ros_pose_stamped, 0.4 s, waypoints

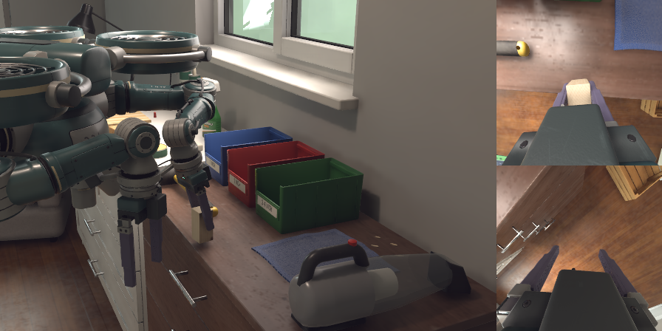R 349 -190 964, 0 0 -100, 0 -100 0, 80. L 308 159 896, 15 21 -97, 81 -59 -1, 36. Camera 810 -965 1445, -32 89 -32, 94 34 1
right_pose: {position: {x: 0.3491, y: -0.1899, z: 0.9636}, orientation: {x: 1.000, y: 0.000, z: 0.000, w: 0.000}}
right_gripper: {position: 0.0800}
left_pose: {position: {x: 0.3075, y: 0.1586, z: 0.8962}, orientation: {x: -0.884, y: -0.448, z: -0.116, w: 0.062}}
left_gripper: {position: 0.0361}

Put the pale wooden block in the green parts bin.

right_pose: {position: {x: 0.3493, y: -0.1897, z: 0.9636}, orientation: {x: 1.000, y: 0.000, z: 0.000, w: 0.000}}
left_pose: {position: {x: 0.3357, y: 0.2043, z: 0.9576}, orientation: {x: -0.892, y: -0.432, z: -0.117, w: 0.059}}
left_gripper: {position: 0.0280}
